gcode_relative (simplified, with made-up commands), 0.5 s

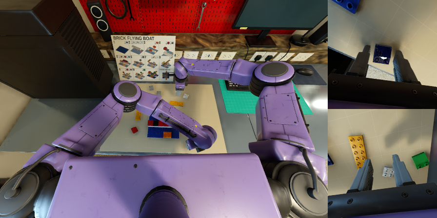R 549 -107 78, 0 0 -100, 100 -7 0, 40. L 209 -167 32, 0 0 -100, 29 -96 0, 47. Base. Head -1 63. Camera 113 -2 683, 45 -1 -89, -2 -100 0

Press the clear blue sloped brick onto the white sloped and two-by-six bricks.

T2 G91 G1 X-0.4 Y-0.2 Z-0.2 A0.0 B0.0 C0.0 S20.5
